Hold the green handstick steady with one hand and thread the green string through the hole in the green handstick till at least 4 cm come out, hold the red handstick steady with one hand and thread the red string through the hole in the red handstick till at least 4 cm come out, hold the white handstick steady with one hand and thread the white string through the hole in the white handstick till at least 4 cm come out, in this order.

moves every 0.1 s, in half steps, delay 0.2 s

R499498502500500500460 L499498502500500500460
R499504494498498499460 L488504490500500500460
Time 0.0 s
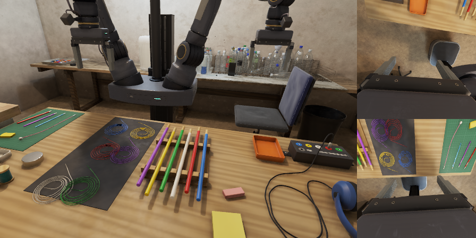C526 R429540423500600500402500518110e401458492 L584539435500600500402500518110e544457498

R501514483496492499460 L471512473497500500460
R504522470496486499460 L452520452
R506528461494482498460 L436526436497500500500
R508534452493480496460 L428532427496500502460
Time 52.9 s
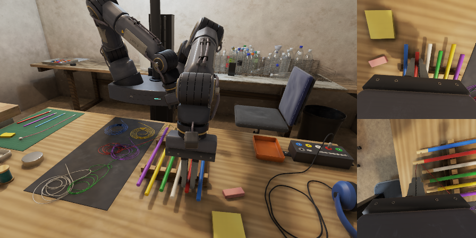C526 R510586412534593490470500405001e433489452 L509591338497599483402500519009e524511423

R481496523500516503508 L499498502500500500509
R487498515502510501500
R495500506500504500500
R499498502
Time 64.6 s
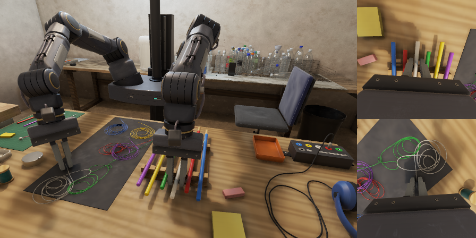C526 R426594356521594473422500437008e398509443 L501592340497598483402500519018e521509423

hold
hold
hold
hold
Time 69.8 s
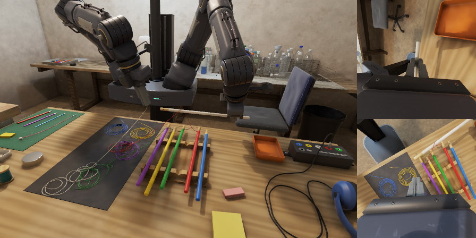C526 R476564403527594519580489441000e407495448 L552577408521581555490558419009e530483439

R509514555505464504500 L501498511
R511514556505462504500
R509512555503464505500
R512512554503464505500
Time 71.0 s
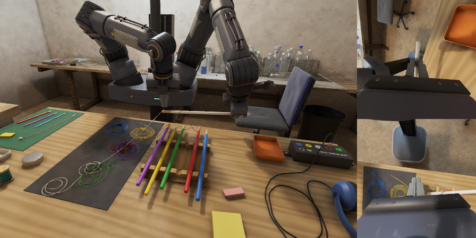C526 R490574422500594535600500498000e424501444 L554577411519579558498560420009e531483439

hold
hold
R500496497506502499500
R499494494513502500500
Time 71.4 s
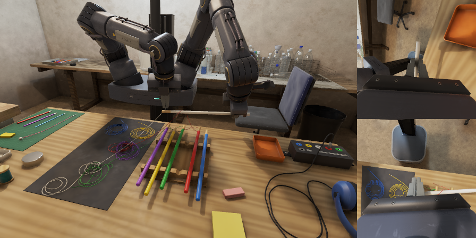C526 R490574422501594535600500498000e426501444 L554577412519579558498560420009e531483439

R501496493513500500500
R499498494507500501500
hold
hold
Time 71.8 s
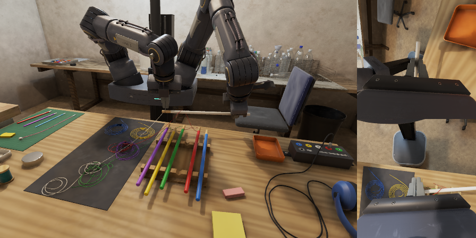C526 R491573420501591541600500498000e428505443 L554577411519579558498560420009e531483439

R499498502501500498500
R499498502
R497498503500500500500
hold
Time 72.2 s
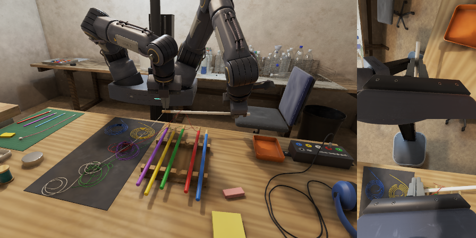C526 R491573420501591542600500497000e429506443 L554577412519579558498560420009e531483439

hold
R499500502
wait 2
R499498502
R498500499
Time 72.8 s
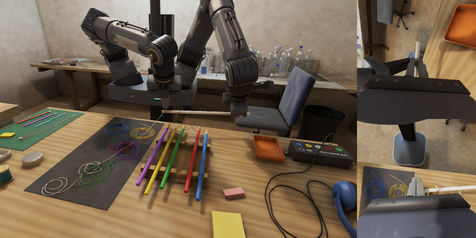C526 R490573420501591542600500497000e429506443 L554577411519579558498560420009e531483439

R498500496
R499500494
hold
hold
hold
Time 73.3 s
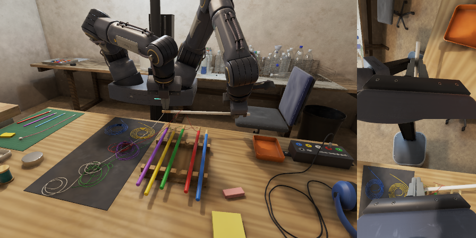C526 R491574419501591542600500497000e430507443 L554577411519579558498560420009e531483439

R498498496
R498500490
R496500489
R498500490
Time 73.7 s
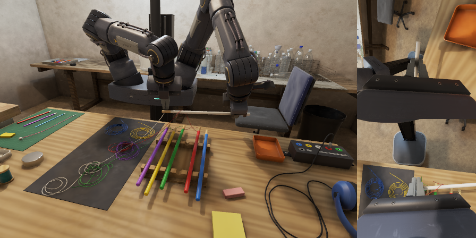C526 R491574418501591542600500497000e430507443 L554577412519579558498560420009e531483439

hold
hold
hold
hold
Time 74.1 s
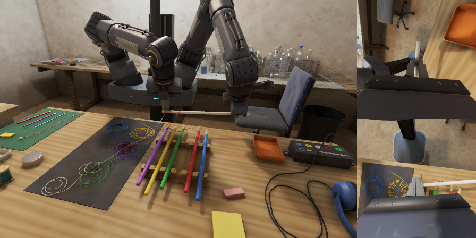C526 R491574416501591542600500497000e432508442 L554577411519579558498560420009e531483439

hold
R497498503500500500510
R497498503500500500509
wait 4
R498494496494500501500
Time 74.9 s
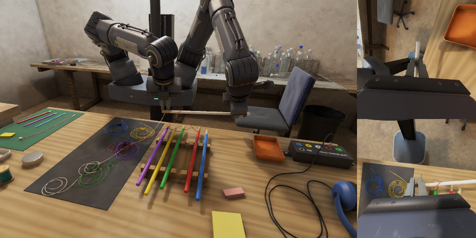C526 R490574416501591542600501497008e432508442 L554577411519579558498560420009e531483439

R497484485487500500500
R498482477479500501500
R496492476470500501500e485474508
R498502477463500501500
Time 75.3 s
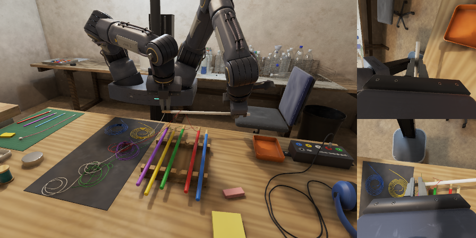C526 R490572414501592539600500497008e431507443 L554577411519579558498560420009e531483439

R497508479463500501500
R497514485472500500500
R499522494486500501500
R499520502494500501500
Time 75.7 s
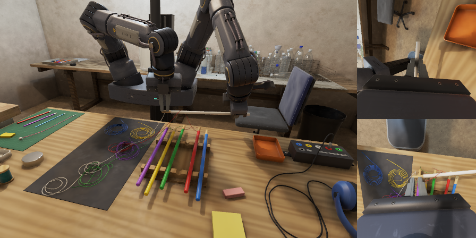C526 R490572409500599516600500497008e428500445 L554577412519579558498560420009e531483439

R499512504
hold
hold
R499498502500500500497
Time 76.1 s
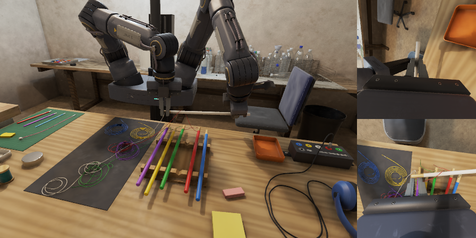C526 R490576408500600509600500497008e427499445 L554577411519579558498560420009e531483439

hold
hold
hold
R497498503500500500497
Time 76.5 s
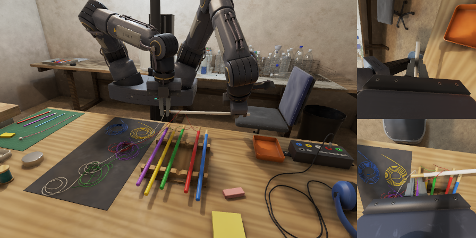C526 R490576408500600509600500497008e427499445 L554577411519579558498560420009e531483439

hold
R498498496
R498500483
R497502469
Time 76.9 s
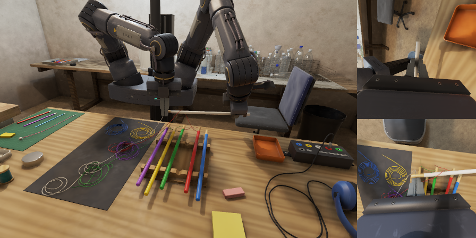C526 R490576408500600510600501497000e427499445 L554577412519579558498560420009e531483439

R496504455
R497504448
R497504448
R497502453
